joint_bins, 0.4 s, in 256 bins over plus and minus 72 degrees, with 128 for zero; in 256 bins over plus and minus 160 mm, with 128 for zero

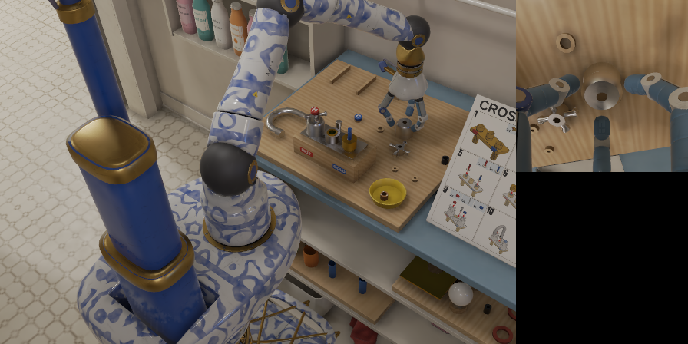R joints -19 49 -47 89 40 60 7, 567 -107 807, 0 0 -100, 69 -72 0, 50, tips 0 -33 146, 29 17 146, -29 16 146. Torso joints 431. Base. Camera -485 -652 1799, 49 52 -70, 65 -76 -10

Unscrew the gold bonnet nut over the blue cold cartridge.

114 121 111 138 131 134 170 90 128 128 128 128 128 128 128 128 128 129 128 128 128
